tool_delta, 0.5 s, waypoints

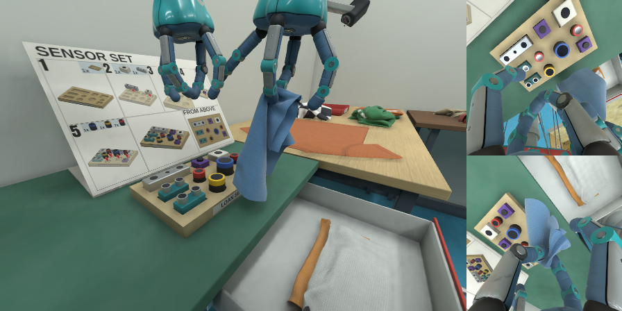R 59 16 261, -9 100 3, -54 -3 -84, 0, tips 0 -1 120, 50 0 123, 0 11 121, -98 0 107. L -63 15 303, 9 100 -2, 48 -2 88, 0, tips 0 -2 121, 40 0 123, 0 -8 118, -35 0 123. Base. Head 0 22. Camera 978, 0 38 93, 100 0 0

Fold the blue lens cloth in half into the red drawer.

R501500500t500507495i500500500m500489495r500500499 L499501500500500500500t500482485i500500500m500520485r500500500 B500500496 E500501
